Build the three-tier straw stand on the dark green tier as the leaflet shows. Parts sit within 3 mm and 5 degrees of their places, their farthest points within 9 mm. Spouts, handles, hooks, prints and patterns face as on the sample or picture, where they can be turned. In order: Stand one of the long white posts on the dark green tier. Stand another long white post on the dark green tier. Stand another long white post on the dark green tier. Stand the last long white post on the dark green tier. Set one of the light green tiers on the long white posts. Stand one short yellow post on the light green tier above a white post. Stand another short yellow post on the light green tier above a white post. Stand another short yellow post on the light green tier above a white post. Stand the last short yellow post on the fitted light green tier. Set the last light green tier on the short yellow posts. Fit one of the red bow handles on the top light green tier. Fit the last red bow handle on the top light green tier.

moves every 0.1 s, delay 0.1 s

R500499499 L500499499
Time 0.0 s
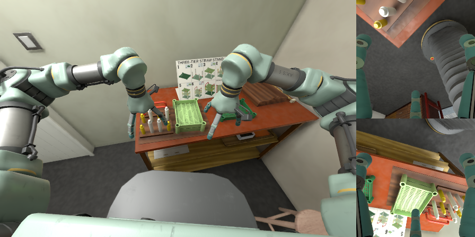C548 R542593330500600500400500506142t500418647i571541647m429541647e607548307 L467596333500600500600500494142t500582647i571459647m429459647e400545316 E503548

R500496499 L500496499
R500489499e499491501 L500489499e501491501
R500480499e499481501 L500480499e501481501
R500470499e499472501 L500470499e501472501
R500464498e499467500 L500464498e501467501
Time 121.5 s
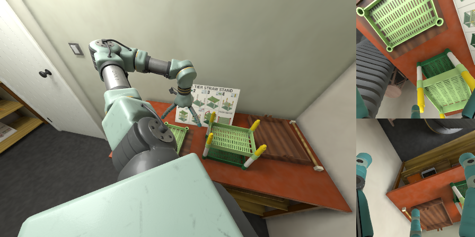C546 R608594237500600500462500592142t500418647i571541647m429541647e616548168 L504614369500600499529500596142t500609627i595445629m404445629e436534358 E567546

L464553527
L475557518
L485555510501502500500
L493547504
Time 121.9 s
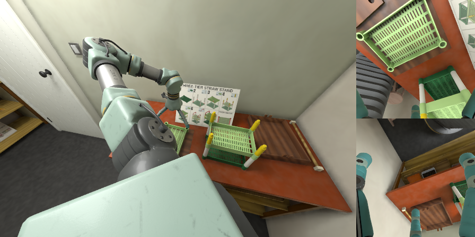C546 R608594237500600500462500592142t500418647i571541647m429541647e616548168 L493632378500600499531500595142t500609627i596445628m404445629e437536358 E567546

L497536501
L499522499
hold
L499503498
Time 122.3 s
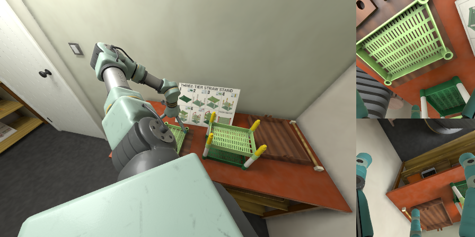C546 R608594237500600500462500592142t500418647i571541647m429541647e616548168 L493642378500600500532500595142t500609627i596445628m404445629e439539361 E567546

hold
hold
hold
L500507499
L500517500
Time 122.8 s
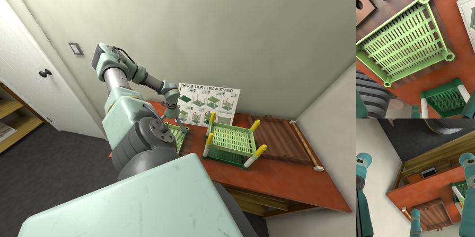C546 R608594237500600500462500592142t500418647i571541647m429541647e616548168 L493642378500600500532500595142t500609627i596445628m404445629e439540361 E567546

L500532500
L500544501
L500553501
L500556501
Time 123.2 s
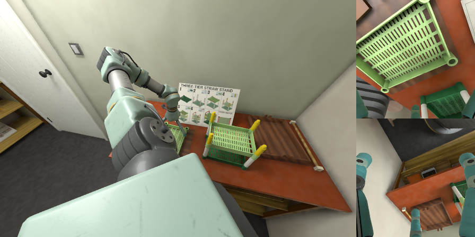C546 R608594237500600500462500592142t500418647i571541647m429541647e616548168 L493654379500600500532500595142t500609627i596445628m404445629e444546364 E567546

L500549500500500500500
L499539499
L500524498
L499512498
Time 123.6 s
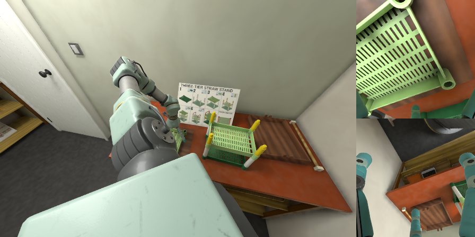C546 R608594237500600500462500592142t500418647i571541647m429541647e616548168 L493668379500600500532500595142t500609627i596445628m404445629e450554367 E567546

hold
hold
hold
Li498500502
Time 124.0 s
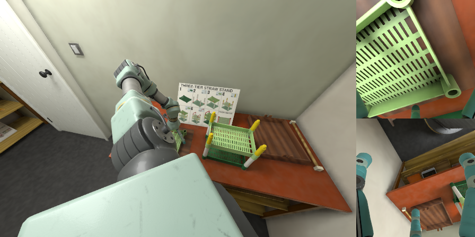C546 R608594237500600500462500592142t500418647i571541647m429541647e616548168 L493669379499600500532501595142t500609627i597445627m404445629e451555367 E567546

L500498499i497500502
L500491499
L499481498
L496468493i497500502
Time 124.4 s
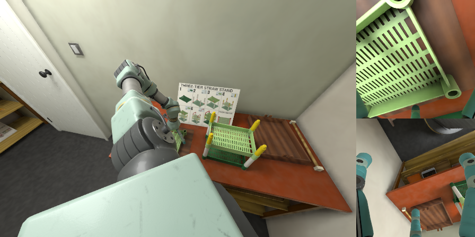C546 R608594237500600500462500592142t500418647i571541647m429541647e616548168 L493668379499600500532501595142t500609627i596445628m404445629e450554367 E567546

L492463486
L488481481i501500500
L487506479i501500499
L490525484
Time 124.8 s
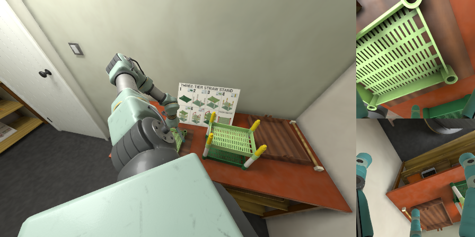C546 R608594237500600500462500592142t500418647i571541647m429541647e616548168 L490661375500600500532500595142t500609627i595445629m404445629e446548365 E567546

L494530491
L497522496
hold
hold
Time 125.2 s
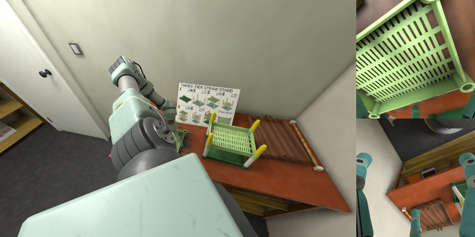C546 R608594237500600500462500592142t500418647i571541647m429541647e616548168 L489668372500600500532500595142t500609627i594445630m404445629e448552366 E567546

hold
hold
hold
Lt500496503i496503503m504503503
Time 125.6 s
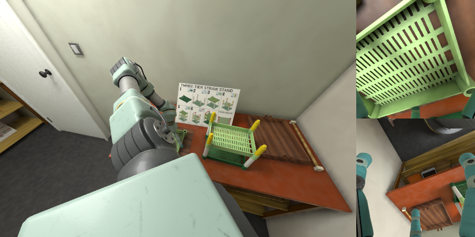C546 R608594237500600500462500592142t500418647i571541647m429541647e616548168 L488669372500600500532500595142t500609627i594445630m404445629e448552366 E567546

Lt500490509i495503504m510506507
Lt500493505i495503503m506503504
Lt500494505i500499500m497498498
L500499499t500496502i495502504m504502503
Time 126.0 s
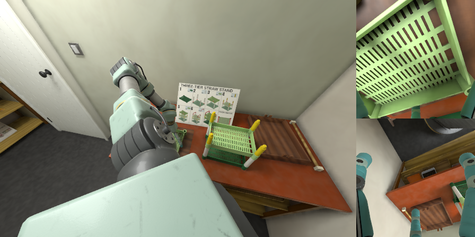C546 R608594237500600500462500592142t500418647i571541647m429541647e616548168 L488669372500600500532500595142t500601634i591448632m407447631e448552366 E567546

Lt500487507i483509511m518509512
Lt500476510i466519517m534519518
Lt500469510i454525517m545525518
hold
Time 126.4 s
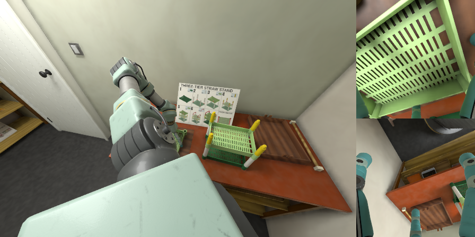C546 R608594237500600500462500592142t500418647i571541647m429541647e616548169 L489669372500600499532501595142t500579644i588456636m410455635e448552367 E567546

Lt500522491i499497500m503498501
Lt500526488i499495499m504496501
Lt500525487i498494499m505495501
Lt500506496i495496501m507497502
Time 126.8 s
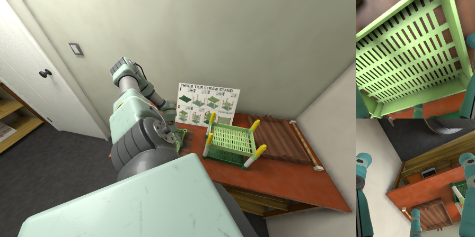C546 R608594237500600500462500592142t500418647i571541647m429541647e616548168 L489669373500600499532501595142t500602634i591452633m409452633e448552366 E567546

Lt500497501i493496502m509497503
Lt500495503i492496503m509497504
Li491496503m510496504
L499499499i490496503m511497504
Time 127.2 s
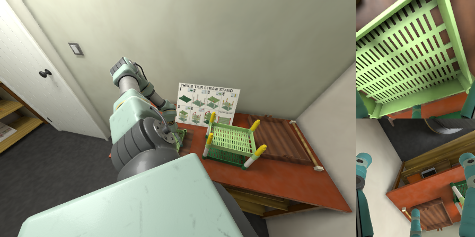C546 R608594237500600500462500592142t500418647i571541647m429541647e616548168 L489669373500600500532500595142t500600635i590450633m410450633e448552366 E567546

Li490497504m512498505
Li489498504m513498505
Li488498505m514499506
Li487499505m515499506
Li486499506m515500507
Lm516500507
L499498499i485500506m517500507
L499491499i484500507m518501508
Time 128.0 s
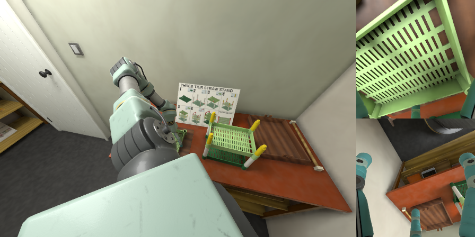C546 R608594237500600500462500592142t500418647i571541647m429541647e616548168 L489669372500600500532500595142t500599635i589449633m411449633e448552366 E567546

L499481499i483500507m519501508
L500465499i483501507e483482492
L500451499500502500500i482501508m520502509
L500438498500508500500i481501508m521502508
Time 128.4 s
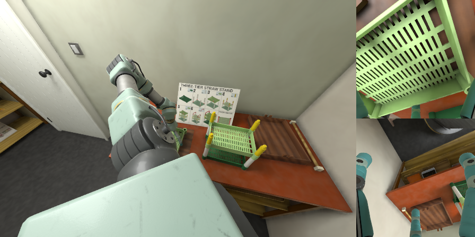C546 R608594237500600500462500592142t500418647i571541647m429541647e616548168 L489659373500600500532500595142t500599635i589450633m411449633e444547364 E567546

L499429498500514500500i480501508m522502509
L500424498500520500500m522502509
L501422498499522501500i478501509m523501509
L506422496499523501500
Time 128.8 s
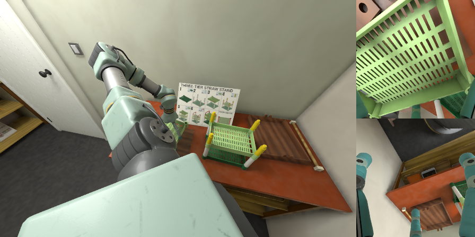C546 R608594237500600500462500592142t500418647i571541647m429541647e616548168 L489640373500600500547499588142t500599635i589450633m411450634e436535358 E567546

L512423494499524500500i477501509m524502509
L523426492500524500500i476501510m525502510
L533432489500524500500i475502510m526502510e504488499
L546442485500524500500i474502510
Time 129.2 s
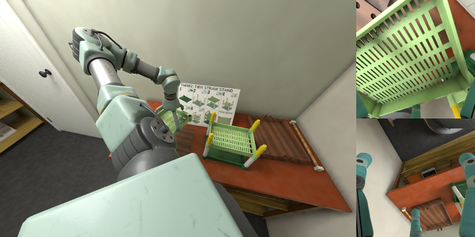C546 R608594237500600500462500592142t500418647i571541647m429541647e616548168 L496615371500600500570500571142t500599635i589450633m411450634e434526354 E567546

L555453482499524500500m527502510
L563466480499523500500i473502510
L567476479500523500500i472502510m528502510
L564484480500521500500i471502511m529502511
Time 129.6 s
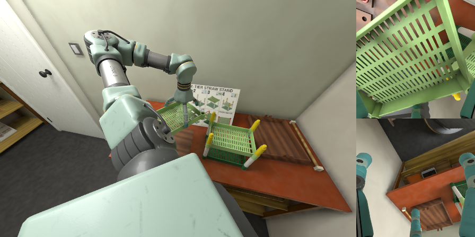C546 R608594237500600500462500592142t500418647i571541647m429541647e616548168 L512605366499600500584501554142t500599635i589450633m411450634e444533362 E567546

L558489481500518500500i471502511m530502511
L553492482499516499500i470502511e565594525
L555492481499516499500i469502511m531502511
L560491479499518499500m532502511
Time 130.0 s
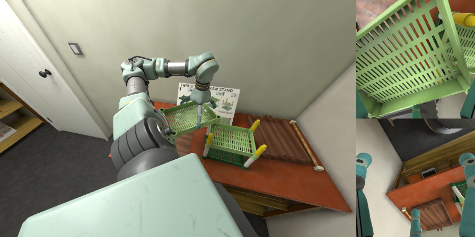C546 R608593237500600500462500592142t500418647i571541647m429541647e616548168 L532602360500600500594500535142t500599635i589450633m411450634e461558370 E567546

L569489476500521500500i468502511e588527509
L573488475500522500500i467503512m533503512e588504504
L574489475501523500500m534503512e583489500
L574489476501524500500i466503512e579480496
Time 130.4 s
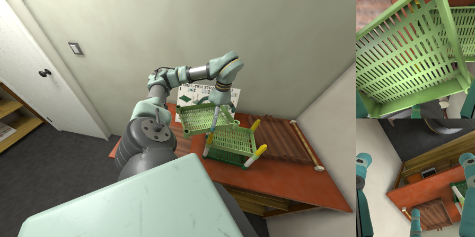C546 R608593237500600500462500592142t500418647i571541647m429541647e615548168 L551601354500600499599501515142t500599635i589450633m411450634e487565372 E567546

L573491477501524500500i465503512m535503512e575475492
L573492477501524500500i464503512m536503512e574475487
L569497479500523499500e567480484
L563502480500523499500i463503512m537503512e562487481
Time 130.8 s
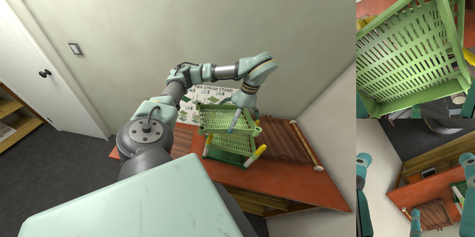C546 R607594237500600500462500592142t500418647i571541647m429541647e615548168 L573599348499600500599501490142t500599635i589450633m411450634e509558370 E567546

L547509485500519499500i462503512m538503512e547498483
L530515489501514499500
L514514494i461503512m539503512
Li460503513m540504513
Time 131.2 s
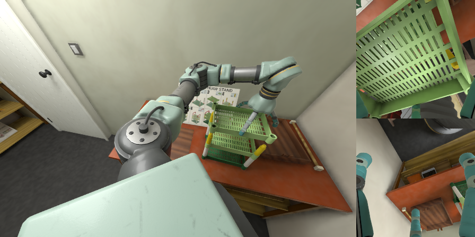C546 R607594237500600500462500592142t500418647i571541647m429541647e615548168 L585604344500600500596500472142t500599635i589450634m412450634e520558366 E567546

hold
L500499499500501500500i459504513m541504513
Li458504513m542504513
Lm543504513
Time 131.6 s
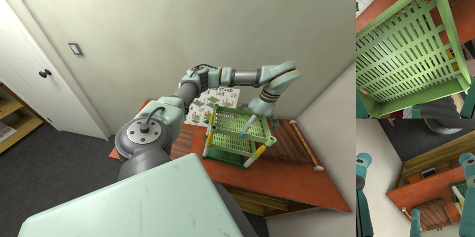C546 R607594237500600500462500592142t500418647i571541647m429541647e615548168 L586605344500600500596500471142t500599635i589450634m412450634e520559366 E567546

Li457504513
Lm544504513
L498499499i456504513
L498501499m545504513
L498504499i455504513
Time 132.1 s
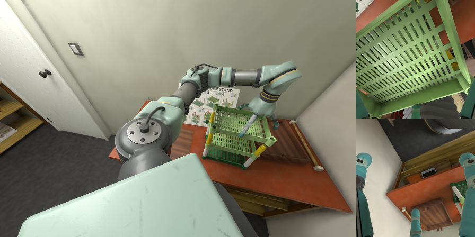C546 R607594237500600500462500592142t500418647i571541647m429541647e615548168 L586605344500600500596500471142t500599635i588450634m412450634e520559366 E567546

L498505499500500501500m546504513
L497506499i454504513
L497506500m547504513
L498506499i453504514m547505514
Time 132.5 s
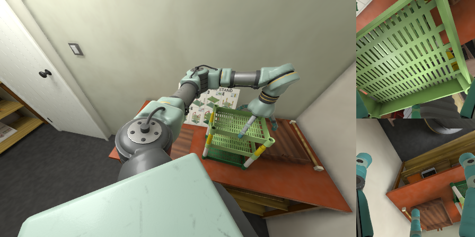C546 R607594237500600500462500592142t500418647i571541647m429541647e615548168 L586607344499600500596501471142t500599635i588450634m412450634e520560366 E567546

L498506499i452504514m548505514
L499506499
L499506499i451505514m549505514
L499506499
